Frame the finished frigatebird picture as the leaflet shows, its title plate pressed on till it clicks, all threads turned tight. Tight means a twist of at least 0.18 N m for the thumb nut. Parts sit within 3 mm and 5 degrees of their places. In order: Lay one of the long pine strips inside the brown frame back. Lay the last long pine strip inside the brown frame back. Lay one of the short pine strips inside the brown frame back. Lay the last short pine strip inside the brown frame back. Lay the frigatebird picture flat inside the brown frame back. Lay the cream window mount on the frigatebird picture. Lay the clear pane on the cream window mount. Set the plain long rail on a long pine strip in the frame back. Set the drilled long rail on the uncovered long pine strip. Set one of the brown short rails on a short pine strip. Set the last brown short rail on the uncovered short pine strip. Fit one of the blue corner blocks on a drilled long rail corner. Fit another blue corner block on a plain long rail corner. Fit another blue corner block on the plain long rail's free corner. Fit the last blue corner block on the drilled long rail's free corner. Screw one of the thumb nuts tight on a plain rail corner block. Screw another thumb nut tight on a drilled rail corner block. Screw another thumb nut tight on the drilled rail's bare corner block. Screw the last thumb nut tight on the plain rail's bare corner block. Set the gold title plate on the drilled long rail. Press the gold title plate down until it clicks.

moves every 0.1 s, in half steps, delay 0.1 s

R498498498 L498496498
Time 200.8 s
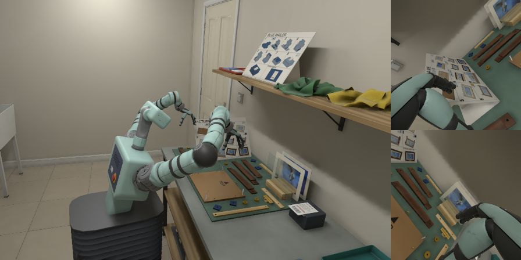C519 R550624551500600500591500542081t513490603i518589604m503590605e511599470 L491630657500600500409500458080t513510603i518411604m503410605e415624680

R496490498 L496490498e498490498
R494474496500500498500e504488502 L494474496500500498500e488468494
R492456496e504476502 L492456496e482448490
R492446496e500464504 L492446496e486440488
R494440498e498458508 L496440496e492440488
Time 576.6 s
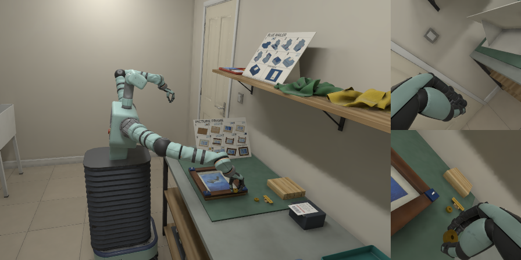C519 R560676536500600500595500530020t513521605i520553606m506554606e467623541 L456620768500600500404500473000t512464604i520459605m506457605e359570759

R492492498t500504499m499498499
Rt500503499
hold
Ri500499499m500498499
Rt500504499
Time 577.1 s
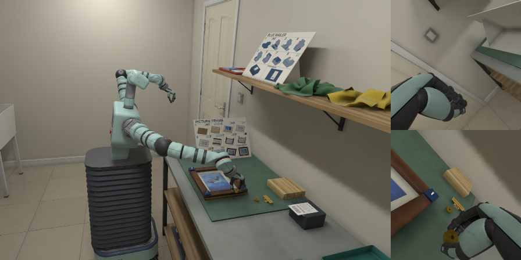C519 R559675535501600500595499530020t513521604i520553605m505554605e467623540 L454619767501600500404501473000t512464604i520459605m506457605e359570759

Rt500506499m500497499
R496496502500498500500t500508498i499497499m500496498
R486494502500490500500t500509498m500495498
R478494504500480498500i499496499
R472496508500472498500
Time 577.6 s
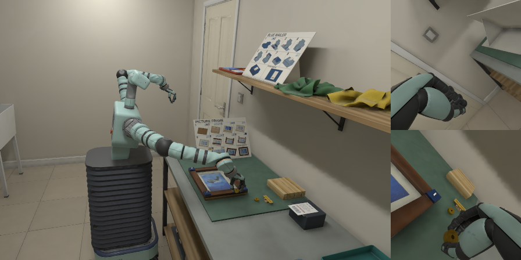C519 R558675536501600500593499537019t513522604i520553605m505554605e466623539 L455619767501600500404501473000t512464604i520459605m506457605e358570758

R470498512500466500500
R470498514500462502500
R468498514500462502500t501510498m500494498
R468496512500464500500t501511498i499496499
R468496512500464500500i499495499e496518498
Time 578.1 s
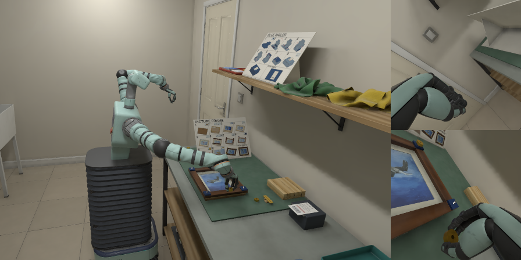C519 R550676539500600500575500566018t513522604i520553605m505554605e463624538 L455620767501600500404501473000t512464604i520459605m506457605e359570759

R466496512500462500500e498528500
R466498512500462500500t500510498i499496499e498526500
R468498510500464500500t500507498i500497499m500495498e502522502
R468500512500464502500t500506499m500496499e504524504
R468496512500464502500t500504499i500498500m500497499e504524506
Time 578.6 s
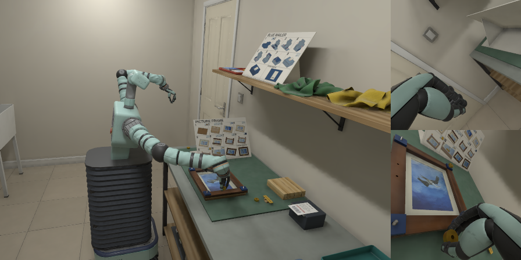C519 R541676542501600500547500588019t513522605i520553605m506554605e462630537 L455619767501600500404501473000t512464604i520459605m506457605e359570759

R468496514500462500500i500499500e504518504
R468496512500462500500t500503499m500498499e504516506
R468498512500464500500
R468496512500464500500i500500499
R466498514500464502500t500504499i499499499
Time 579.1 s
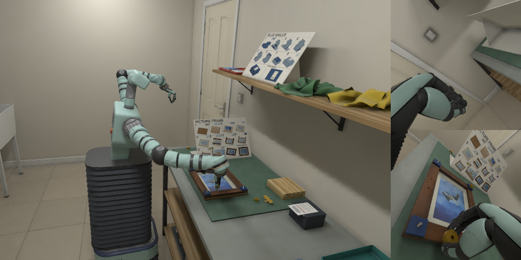C519 R533676545501600500514500599020t513521604i520553605m506554605e462633537 L455619767501600500404501473000t512464604i520459605m506457605e359570759

R466498514500462502500t500506499i499498499m500497499
R468498512500462500500t500510498i499496499m500495498
R468498512500464500500t500511498i499495499m499494498
R468496512500466502500t500508498i500497499m499495498
R474496510500472502500t500508498
